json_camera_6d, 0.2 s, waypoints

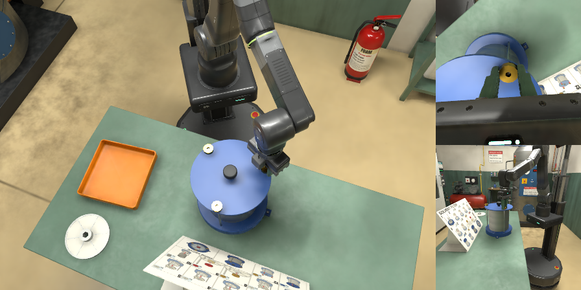R 135 64 1000, 6 45 89, 64 67 -38, 27. Base. Camera 1170, -6 -45 -89
{"arm": {"position": [0.135, 0.064, 1.000], "rotation": [0.767, -0.592, 0.248, 0.639, 0.669, -0.379], "gripper": 0.027}, "base": [0.000, 0.000, 0.000]}

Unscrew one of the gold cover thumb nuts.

{"arm": {"position": [0.136, 0.064, 1.000], "rotation": [0.343, -0.847, 0.406, 0.938, 0.283, -0.203], "gripper": 0.016}, "base": [0.000, 0.000, 0.000]}
